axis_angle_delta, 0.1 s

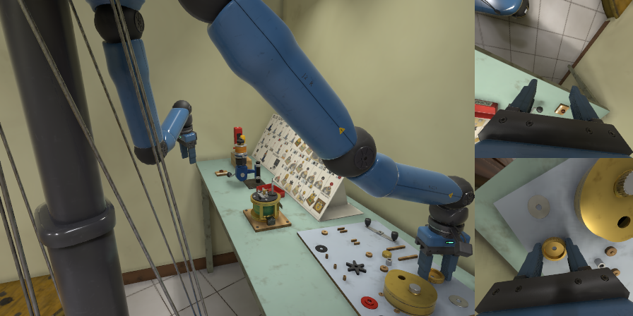R 578 -410 26, 0 0 -100, -76 65 0, 45. L 390 504 163, 11 10 -99, 2 99 10, 64. Base. Camera -166 -581 527, 58 76 -30, 79 -61 -3

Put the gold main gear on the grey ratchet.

right position: 0.0 0.1 1.1; rotation: 0.00 0.03 1.00 0.5; gripper: 4.1
left position: 0.0 0.0 0.0
base: 0.0 0.0 0.0
